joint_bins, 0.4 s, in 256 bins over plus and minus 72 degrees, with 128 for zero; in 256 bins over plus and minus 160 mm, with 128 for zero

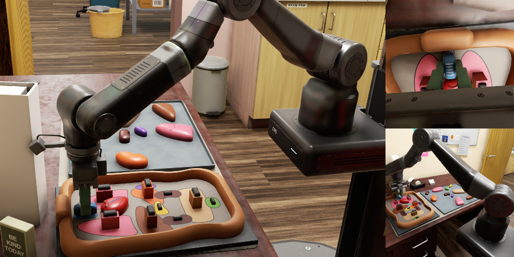R joints -23 69 48 0 62 23, 717 206 797, 1 0 -100, 1 -100 0, 20. Torso joints 451. Camera 750 1120 1401, -25 -87 -42, -97 25 5

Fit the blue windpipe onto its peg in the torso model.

128 131 126 128 128 128 1 128
